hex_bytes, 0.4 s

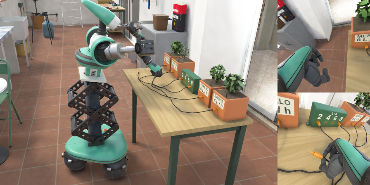R 154 705 1817, 9 98 18, 87 1 -49, 0, tips 17 37 106, 19 53 108, 7 45 62, -10 43 56, -22 42 51. L 37 565 2246, 15 98 -14, -64 -1 -77, 12, tips 18 -28 107, 17 -66 108, 7 -43 75, -10 -40 66, -21 -39 59. Base. Camera 758, 1 42 91, 100 -1 0

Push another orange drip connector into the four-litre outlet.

72D9867A67447FBB9DFFF800800800800800800800800800800800800800800800800800800800800800DF8800800800800800800800800800800800800800800800800800800
